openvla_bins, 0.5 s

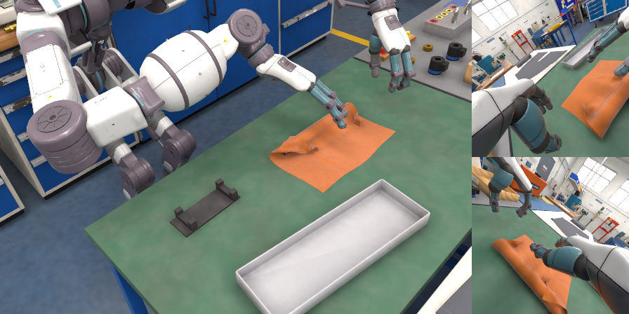R 160 -102 1086, 18 78 60, 84 19 -51, 59, tips 95 87 120, 35 163 133, 6 170 143. L 393 -208 1156, 9 78 62, -37 -55 74, 62, tips 21 -17 153, 30 -99 154, 6 -99 155. Camera 744, -7 -75 -66

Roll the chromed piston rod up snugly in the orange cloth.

128 130 129 125 129 128 76 118 136 123 129 133 123 128 131 125 128 128 128 128 128 128 132 128 128 128 128 128 128 128 128 128
